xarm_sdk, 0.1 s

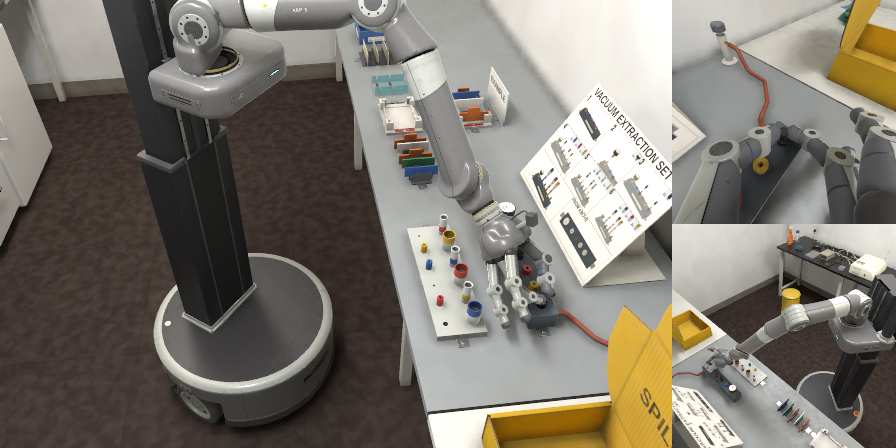R 895 -16 79, 79 -24 -57, -28 -96 2, 6, tips 0 -16 175, 30 95 176, 0 13 178, -30 95 176. Base. Camera 1005 -917 1006, -42 62 -67, 84 54 -3
arm.set_servo_cartesian([895.2, -16.4, 79.1, 177.9, -55.6, -14.6])
arm.set_gripper_position(35)
arm.move_thumb(0.0, -16.2, 174.7)
arm.move_index(30.3, 94.6, 176.1)
arm.move_middle(0.0, 13.3, 177.6)
arm.move_ring(-30.3, 94.8, 176.0)
base.move(0.0, 0.0, 0.0)

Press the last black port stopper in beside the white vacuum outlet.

arm.set_servo_cartesian([895.3, -16.3, 78.0, 178.1, -55.7, -14.7])
arm.set_gripper_position(0)
arm.move_thumb(0.0, -16.8, 174.7)
arm.move_index(30.3, 95.3, 175.9)
arm.move_ring(-30.3, 94.4, 176.1)
